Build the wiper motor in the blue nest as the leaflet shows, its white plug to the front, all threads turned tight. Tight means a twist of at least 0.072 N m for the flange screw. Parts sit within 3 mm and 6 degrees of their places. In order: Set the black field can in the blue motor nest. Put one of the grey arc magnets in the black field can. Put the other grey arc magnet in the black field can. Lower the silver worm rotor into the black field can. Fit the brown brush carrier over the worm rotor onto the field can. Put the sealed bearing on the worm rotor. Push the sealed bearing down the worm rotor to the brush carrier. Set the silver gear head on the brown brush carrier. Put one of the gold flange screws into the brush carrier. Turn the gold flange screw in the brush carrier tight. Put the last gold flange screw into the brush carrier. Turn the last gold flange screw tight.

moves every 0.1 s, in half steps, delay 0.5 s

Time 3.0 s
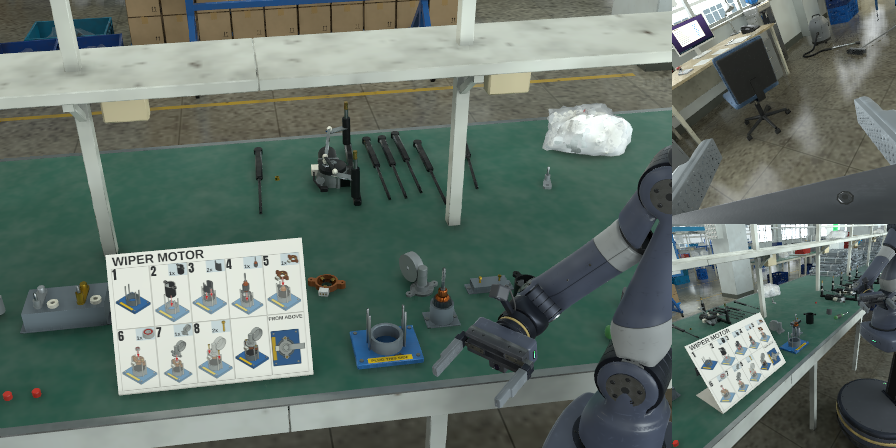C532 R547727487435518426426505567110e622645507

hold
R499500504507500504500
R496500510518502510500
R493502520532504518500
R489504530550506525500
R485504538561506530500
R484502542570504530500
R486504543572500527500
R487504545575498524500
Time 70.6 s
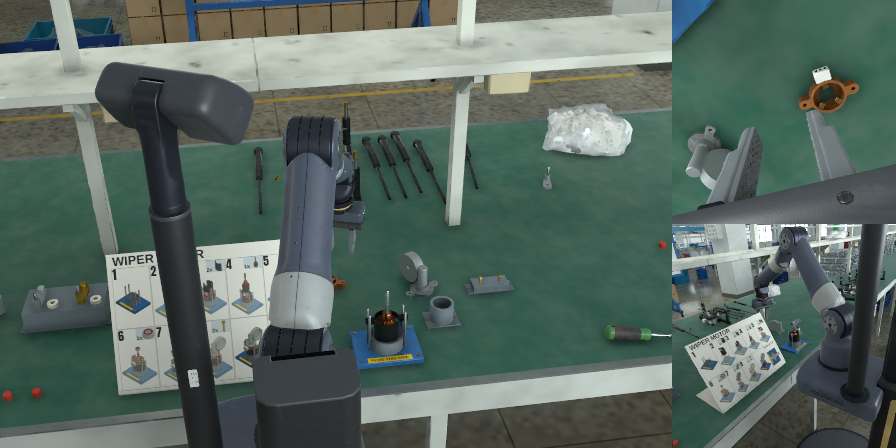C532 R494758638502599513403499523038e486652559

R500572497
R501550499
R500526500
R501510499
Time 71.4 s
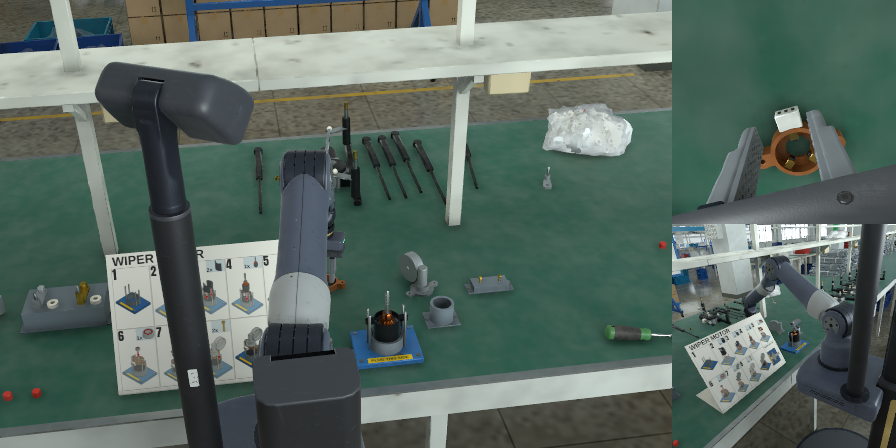C532 R484788647501600499402501518038e481678580

R501518508
R502530510501500501500
R503540508
R503540505
R500536500
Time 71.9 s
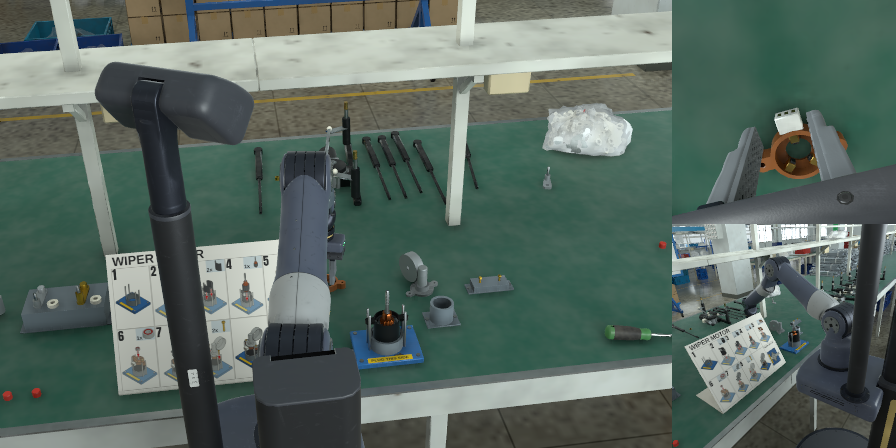C532 R484789647501600500402501518038e481679580

R500520500
hold
R500498497
R500498497500500500462
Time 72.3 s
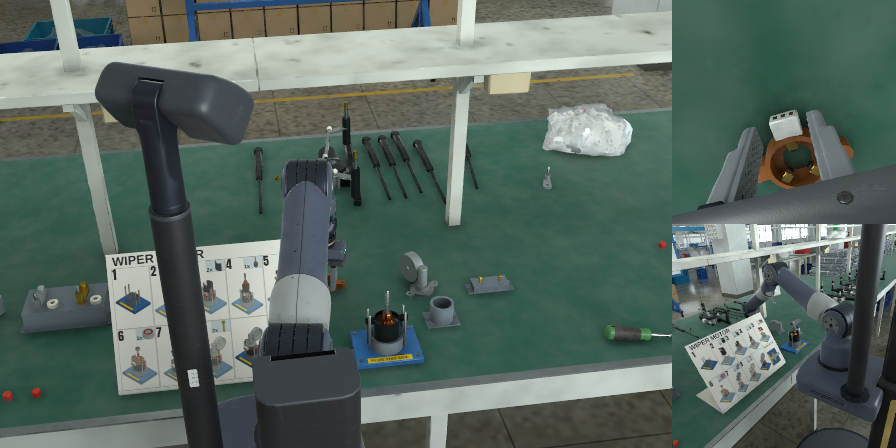C532 R484796649500600500402500518038e482684583

hold
hold
hold
hold
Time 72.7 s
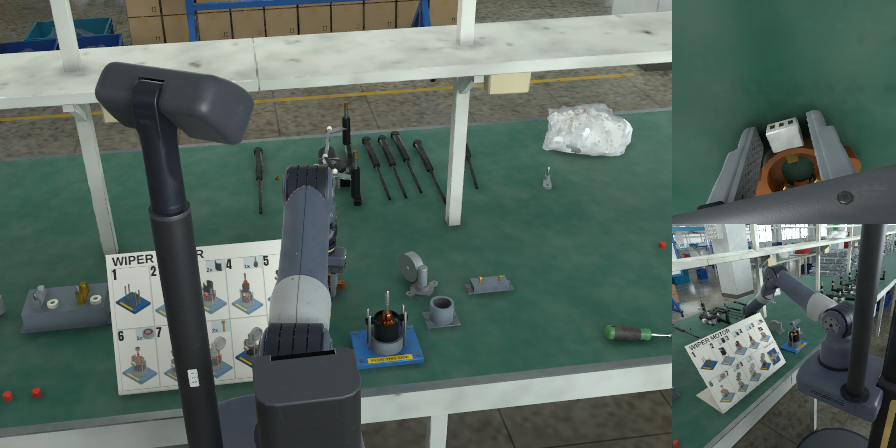C532 R484800650500600500402500518038e482688584

hold
hold
hold
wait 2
R500490497
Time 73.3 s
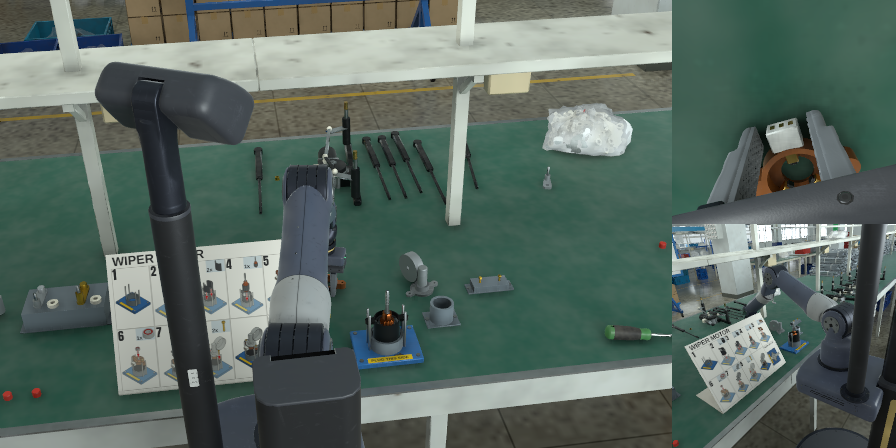C532 R484800650500600500402500518034e482688584

R500478497
R501454499
R504430498
R507408495503498500500
R509398490
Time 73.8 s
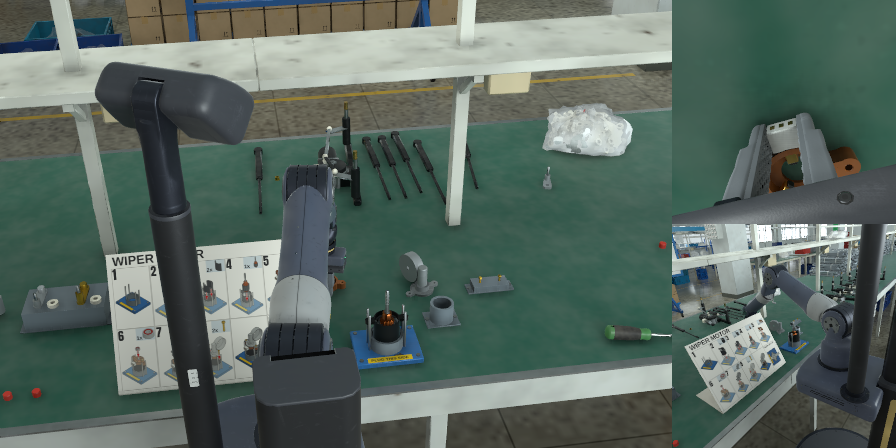C532 R484800650500600500402500518022e482688584

R517394483506498500500
R526400477508496499500
R539412465513494498500
R551424452517492496500
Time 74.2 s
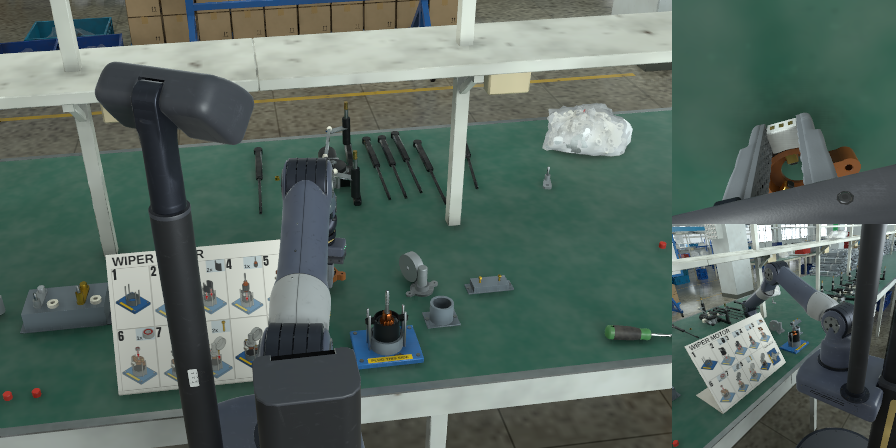C532 R484791649500600500402500518022e482682582

R560450438519490493500
R564472428521490492500
R566486420518488492500
R563492414511488491500
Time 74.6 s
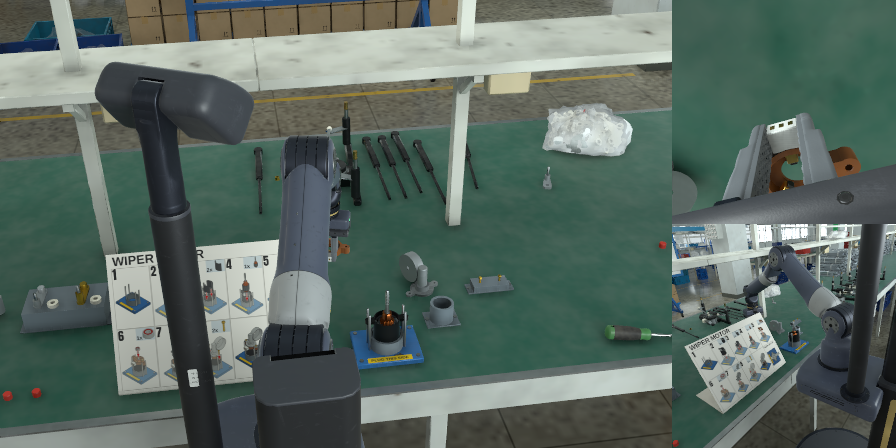C532 R488769646500600505401499515022e483666572

R558494407501488493500
R552494405494488495500
R548494398484488497500
R542496395476488500500
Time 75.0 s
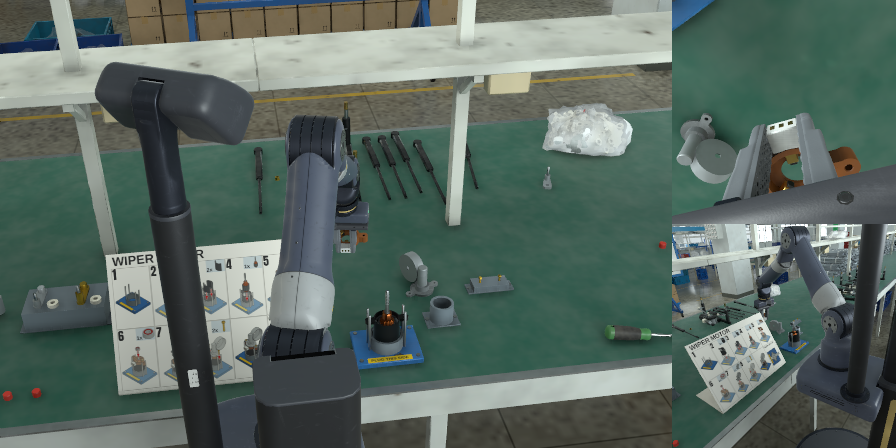C532 R500758634503598519400502509022e488649556

R534496399473488506500
R526496408475488507500
R517496430479490506500
R509496454486494504500
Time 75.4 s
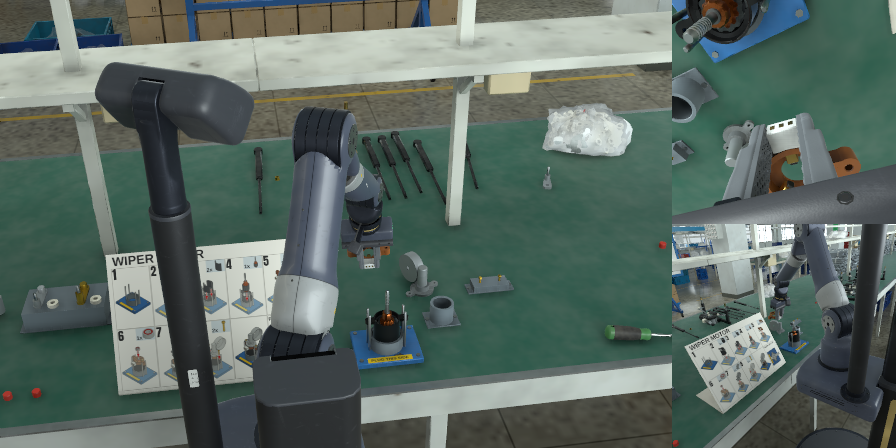C532 R513756615506597523400506499022e492641543

R504498477
R501500493499500501500
hold
R500498500
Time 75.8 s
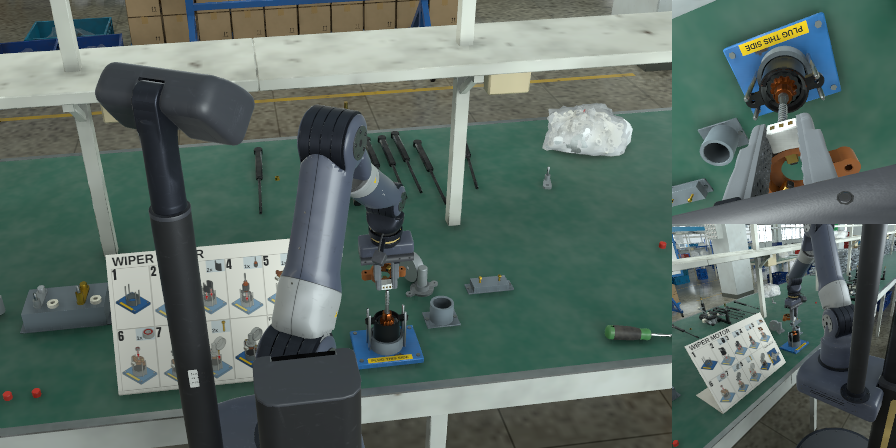C532 R521756593502600507401503489022e495638535

R500502500
R500522500
R499544501499500501500
R499556501
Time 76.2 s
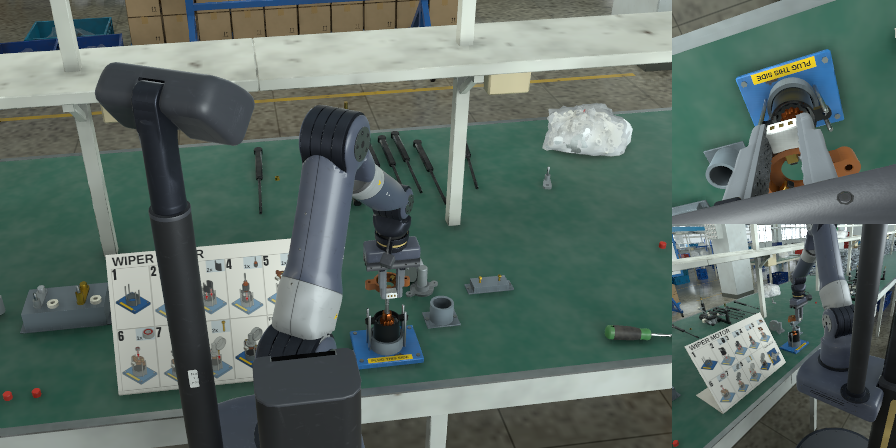C532 R522755587500600501401500486022e496637534

R500558503
R500546500
R500530497
R500514497
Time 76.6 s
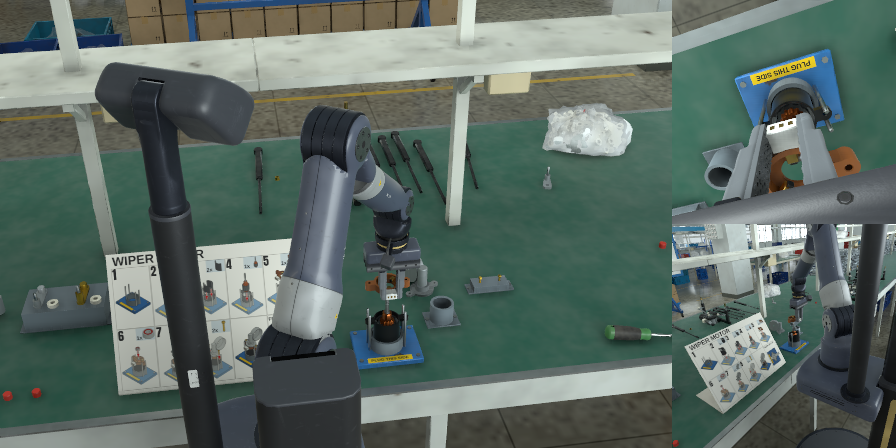C532 R522757587500600501401500486022e496638535

hold
R500500500
hold
hold
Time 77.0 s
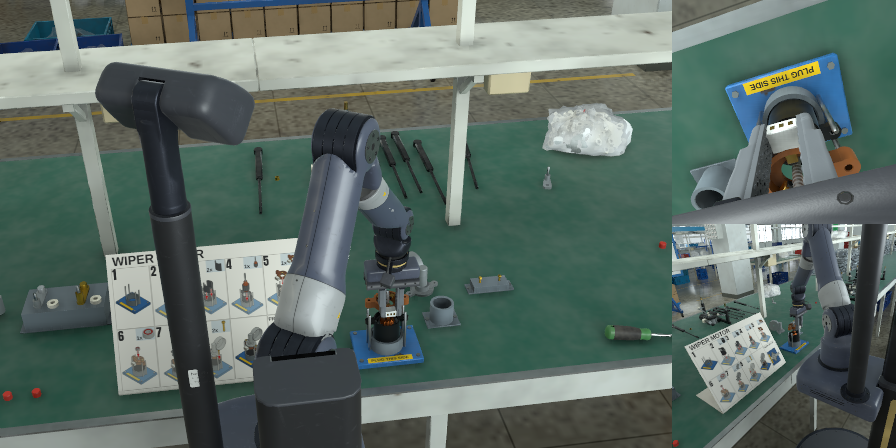C532 R522769588499600500401499486022e500643543

hold
R499500499
R500504500503498500500
R501510499
R500512497
R499510499
R500510500
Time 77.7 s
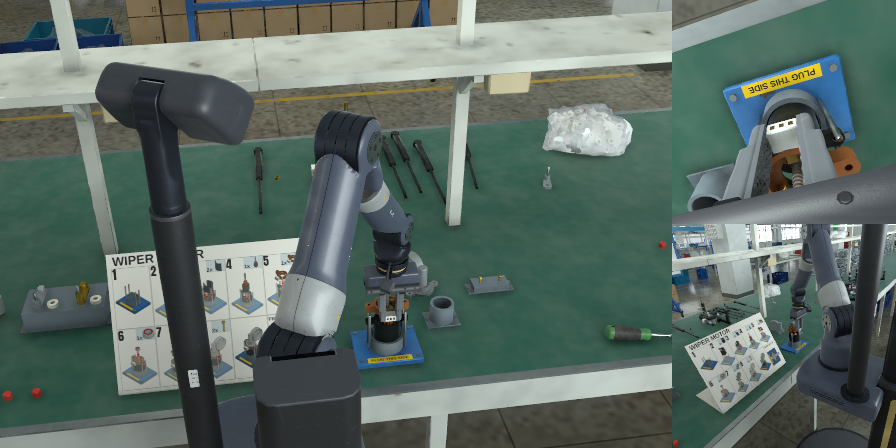C532 R522771588499600500401499486022e501644544

R500510500
R500512500
R500512500
R500510500
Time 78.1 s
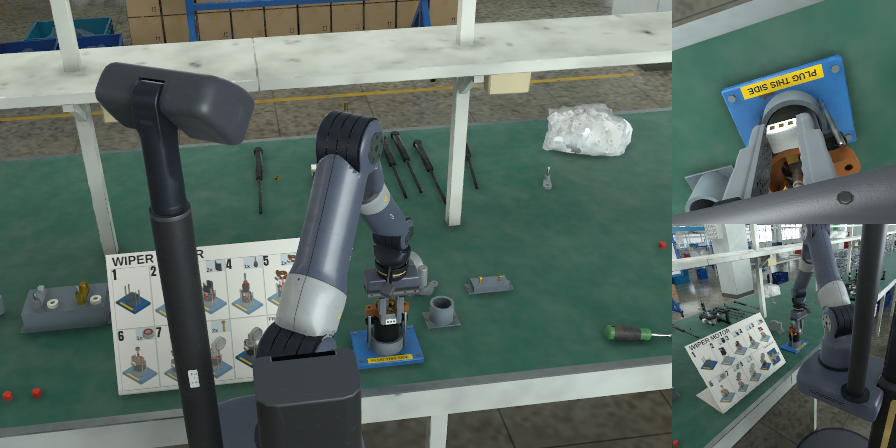C532 R522773588499600501401499486022e502644545

R500510500
R500510500
R500510500
R500500500
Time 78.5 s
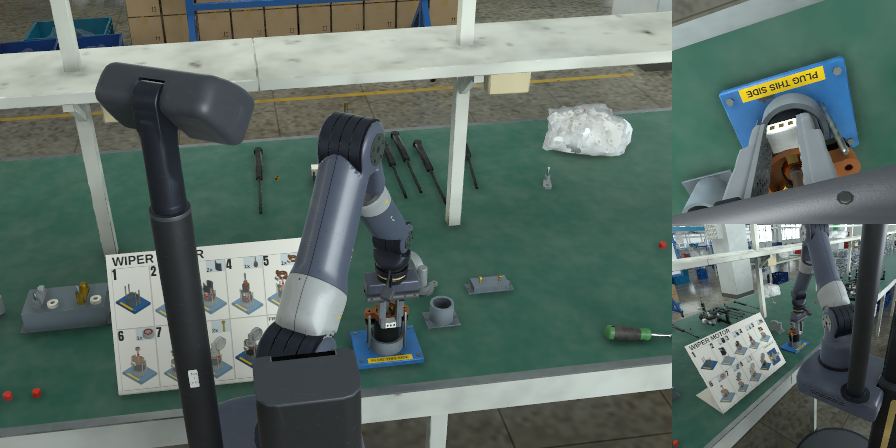C532 R522776588499600501401499486022e502646547

hold
hold
hold
hold
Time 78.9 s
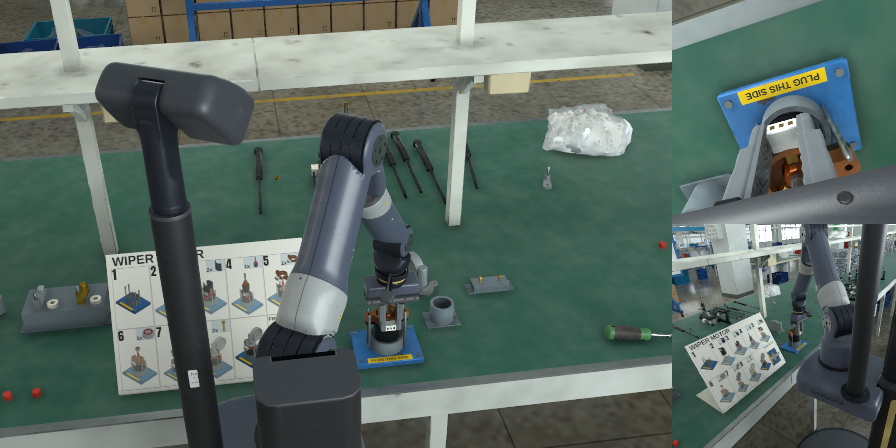C532 R522777588499600501401499486022e503647548

hold
R499500499500500500510
R499500499500500500508
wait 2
R500496500
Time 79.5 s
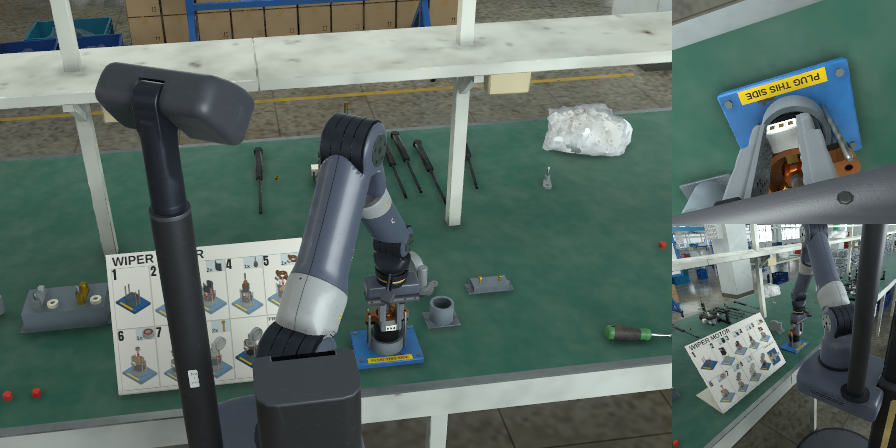C532 R522777588499600501401499486022e503647548

R500482500
R499464501
R496438507504496498500
R493418520505492497500
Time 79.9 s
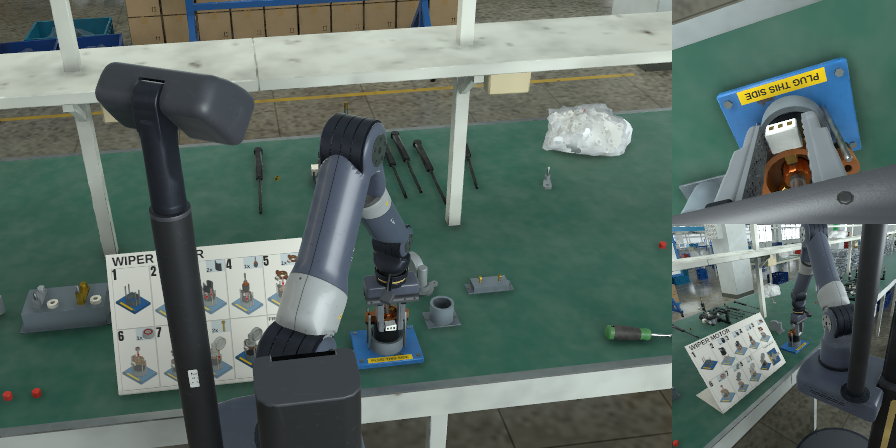C532 R522778588499600501401499486030e503647548

R484418542512484492500
R475430561519478490513
R470448570521474489500
R466462571521472489500
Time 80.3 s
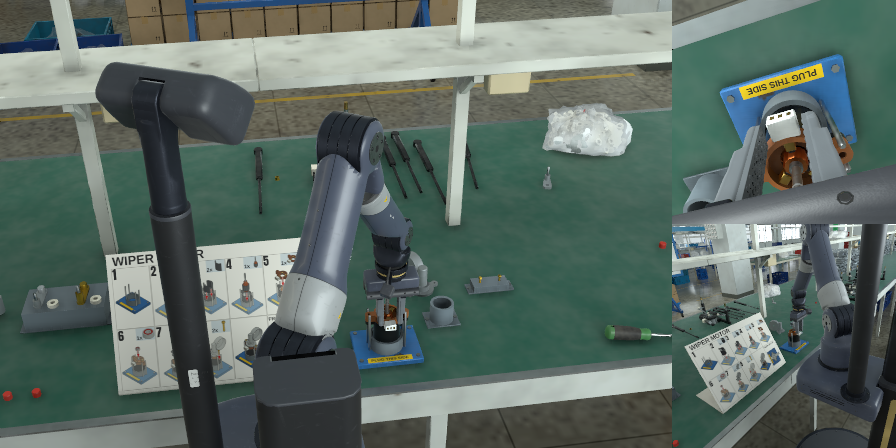C532 R522772588499600501401499485030e502645546

R459470576519472490500
R451470579519470490500
R444470581515468492500
R438470579514468494500
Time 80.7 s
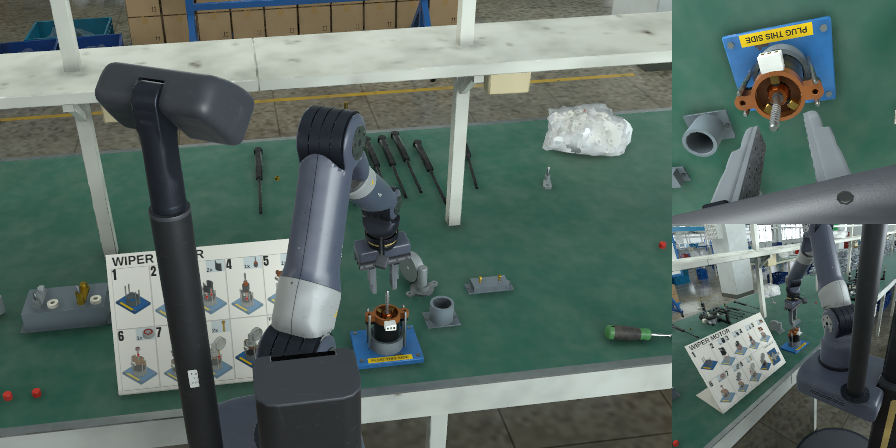C532 R518756598504599512404507473038e494638537

R434472575510470495500
R429474571504470496500
R422488570501468499500
R416506567500466500500
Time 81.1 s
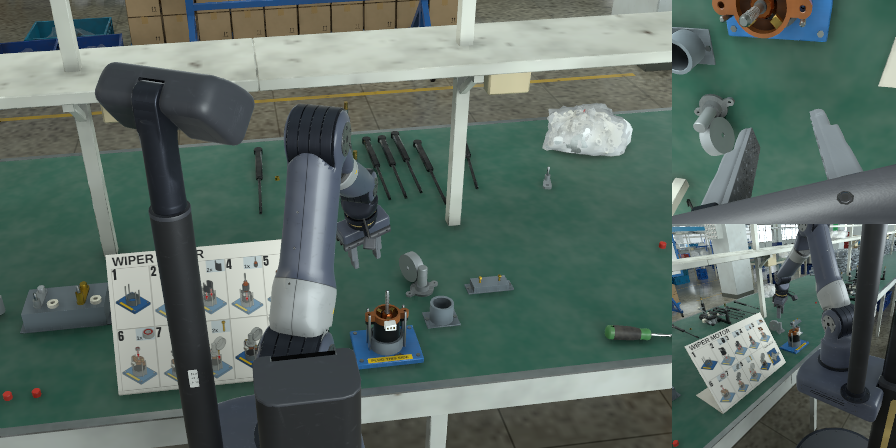C532 R508749615507596527413520454043e489637537

R414528560499468504500
R418548553496470507500
R423564544494472510500
R428574535492474512500
